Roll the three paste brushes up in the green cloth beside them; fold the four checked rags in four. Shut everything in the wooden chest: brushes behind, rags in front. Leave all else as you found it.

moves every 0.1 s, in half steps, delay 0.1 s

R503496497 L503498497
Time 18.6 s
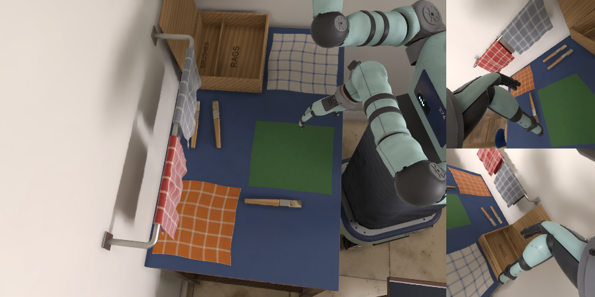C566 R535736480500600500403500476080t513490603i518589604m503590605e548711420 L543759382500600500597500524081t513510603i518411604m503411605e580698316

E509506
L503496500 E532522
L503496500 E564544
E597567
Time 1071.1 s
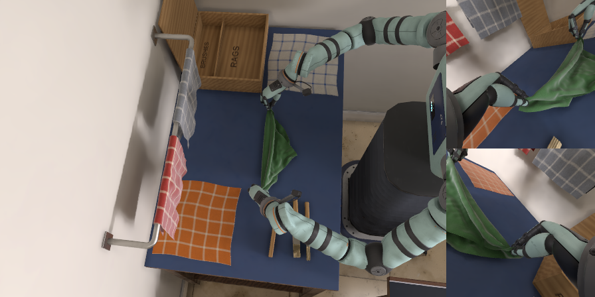C566 R509825429490598483403487478000t514535605i519543606m503538605e598796480 L499824351508593536584514447000t512462605i518457606m502460606e580803295

R469526506 L468520504
R472522504 L472518504
R480516503 L480514503
R488508502 L488506502
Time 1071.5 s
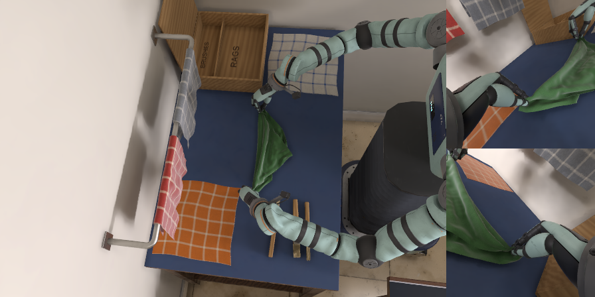C566 R502832430490598483404486478000t514535605i519543606m503538605e594795476 L492829352508593536584514447000t512462605i518457606m502460606e576801300

R496502501 L496500501
R500498500
hold
hold
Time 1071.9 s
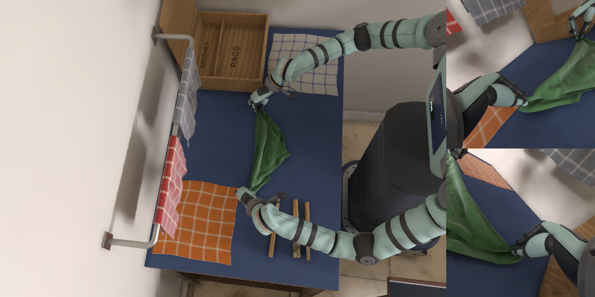C566 R500833430490598483404486478000t514535605i519543606m503538605e594795476 L491830352507593536584514447000t512462605i518457606m502460606e575801300

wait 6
R502496502t500518492i497487494
R502498504t499508497i498496498m500504500
R503498506t498492499i499510500m500515500
R503498508t498483499i499515499m500521500
R503498506t499481499i499518499m501517500
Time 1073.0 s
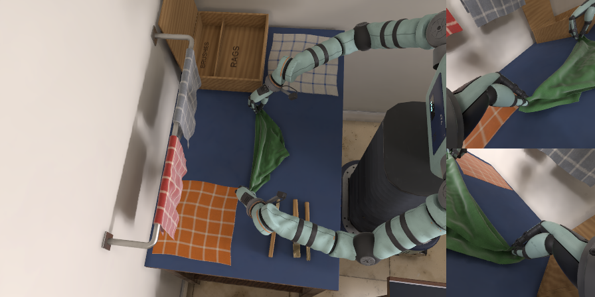C566 R501833431490598483404486478000t513533605i519547606m503546605e594795476 L491830352507593536584514447000t512462605i518457606m502460606e575801300

R502498504t500487500i499512500m501511500
Rt500495500i499505500
hold
hold
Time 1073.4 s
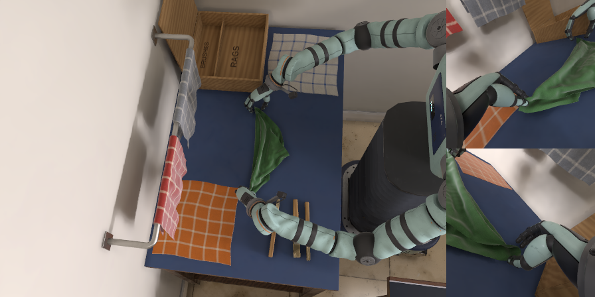C566 R501833432490598483404486478030t513518604i518561605m504561605e594795477 L491830352507593536584514447000t512462605i518457606m502460606e575801300

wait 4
R502492502
R502486502502500500500
R502476504506500501500
R504468503506502501500
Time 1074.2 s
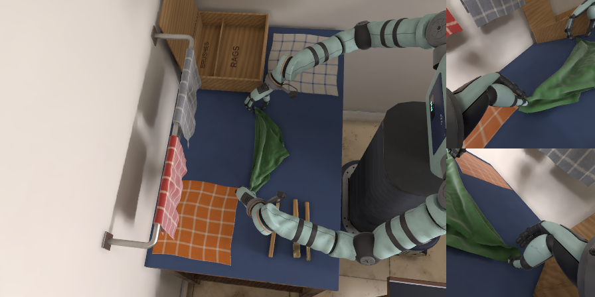C566 R501831432489598485404486477030t513518604i518561605m504561605e594794477 L491830352507593536584514447000t512462605i518457606m502460606e575801300

R506464501506502501500
R510464497508502501500
R518468484508504499500
R526472470506506499500
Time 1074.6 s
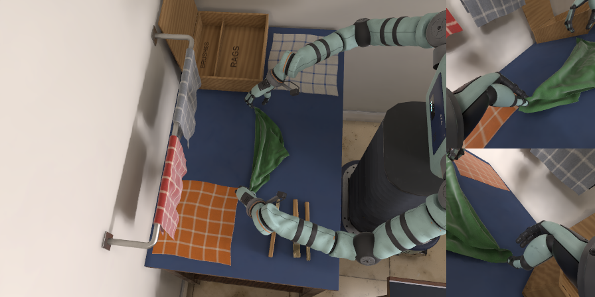C566 R502824432489599490403487479030t513518604i518561605m504561605e593793478 L491830352507593536584514447000t512462605i518457606m502460606e575801300

R533474459506506497500
R536476453506506497500
R536478453506508497500
R536480453505508495500
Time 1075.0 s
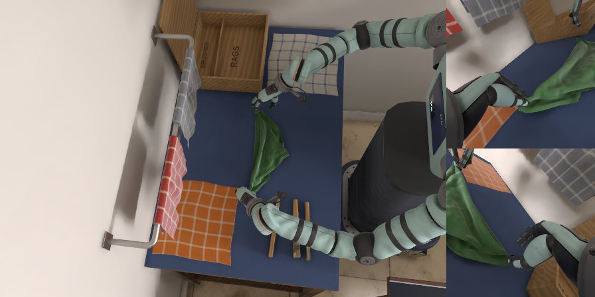C566 R509819423489599495402489483030t513518604i518561605m504561605e593795475 L491830352507593536584514447000t512462605i518457606m502460606e575801300

R536486451505506495500
R536492451503506496500
R536498449501506494500
R536504449501506494500
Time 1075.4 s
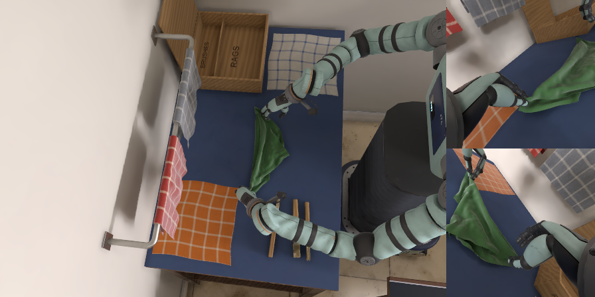C566 R517817413493600499401493488030t513518604i518561605m504561605e591799468 L491830352507593536584514447000t512462605i518457606m502460606e575801300

R534504449501506494500
R534506449501504494500
R534504451501504494500
R531504458499504494500
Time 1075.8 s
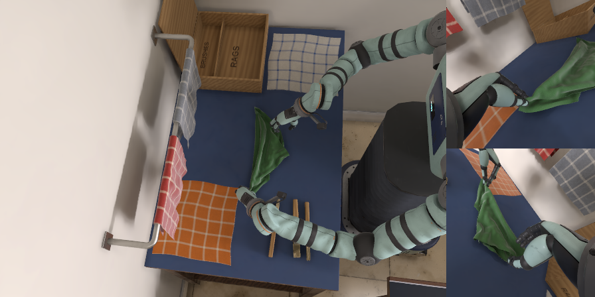C566 R524819401497600500400497492030t513518604i518561605m504561605e591802458 L491830352507593536584514447000t512462605i518457606m502460606e575801300

R522502469499504496500
R516500480
R509498491
hold
